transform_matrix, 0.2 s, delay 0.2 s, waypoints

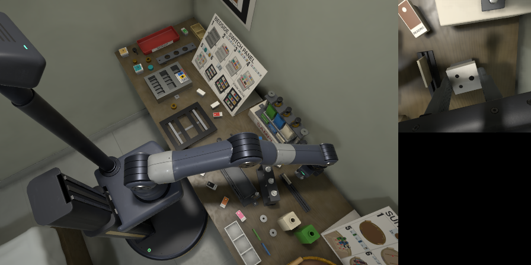R 654 -280 55, 0 0 -100, 99 15 0, 44. Base. Camera 138 -310 1122, 19 37 -91, 86 -51 -3
matrix: -0.153 0.988 0.000 0.654 0.988 0.153 0.000 -0.280 -0.001 0.000 -1.000 0.055; gripper: 0.044
base: 0.000 0.000 0.000

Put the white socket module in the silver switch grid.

matrix: -0.153 0.988 0.000 0.626 0.988 0.153 0.001 -0.241 0.001 0.000 -1.000 0.135; gripper: 0.034
